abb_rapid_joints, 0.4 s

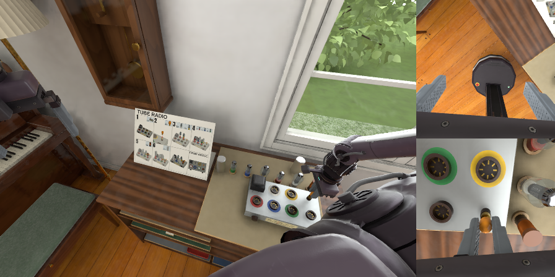R joints 18 103 -74 95 -33 8 36, 219 -590 115, 0 0 -100, 80 -60 0, 17. L joints 149 17 -132 90 -74 55 148, 493 136 549, 0 0 -100, 0 -100 0, 110. Torso joints 865. Base. Head -29 46. Camera 125 -41 798, 61 -33 -72, -48 -88 0
T_ROB_R: MoveAbsJ [17.7,102.9,-74.4,95.0,-33.0,8.2,35.8], vmax, fine, tool0;
T_ROB_R: g_MoveTo 16.6;
T_ROB_L: MoveAbsJ [149.4,17.4,-132.5,90.0,-74.4,55.2,148.3], vmax, fine, tool0;
T_ROB_L: g_MoveTo 110.0;
Set_torso [865.1];
Set_base [0.0,0.0,0.0];
Set_head [-28.7,45.8];

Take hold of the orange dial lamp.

T_ROB_R: MoveAbsJ [22.7,102.8,-78.1,95.0,-34.5,7.5,85.5], vmax, fine, tool0;
T_ROB_R: g_MoveTo 10.6;
T_ROB_L: MoveAbsJ [149.5,17.5,-132.5,90.1,-74.4,55.2,148.3], vmax, fine, tool0;
Set_base [-0.1,0.0,0.0];
Set_head [-28.6,45.8];
